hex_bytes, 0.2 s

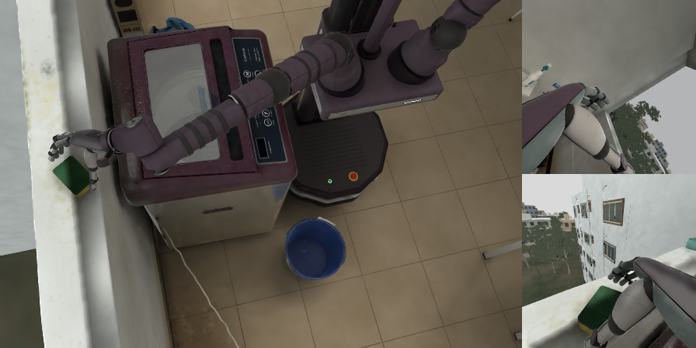R -398 1155 414, -45 79 -41, -80 -15 58, 111, tips 15 -20 138, 21 105 141, 4 106 140, -12 106 136, -28 108 120. L 682 831 511, -97 -10 -23, -23 1 97, 114, tips 15 24 137, 21 -109 141, 4 -109 141, -13 -110 136, -28 -111 118. Camera 2386, 7 94 34, 100 -7 0

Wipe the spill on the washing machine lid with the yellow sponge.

7D07F187F8008008000708008008008008008008008008008008008008008008008008007FF800800800000800800800800800800800800800800800800800800800
